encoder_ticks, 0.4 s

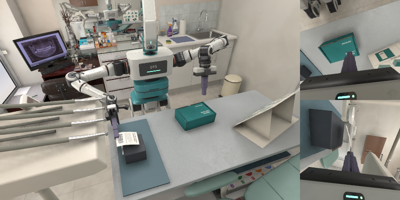R joints 98 76 -117 128 -11 -51 13, 583 -315 143, 98 2 -17, 17 0 98, 0. L joints 143 60 -120 122 -72 83 51, 410 260 180, 26 -2 -97, 8 100 0, 0. Torso joints 300. Base. Camera 1159 -260 742, -80 18 -58, 24 97 -4
3160,2913,713,3508,1918,1464,2199,0,3679,2733,684,3431,1234,2998,2631,0,300,0,0,2048

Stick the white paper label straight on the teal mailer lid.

3168,2917,718,3512,1932,1466,2187,0,3679,2733,684,3431,1234,2998,2631,0,300,0,0,2048
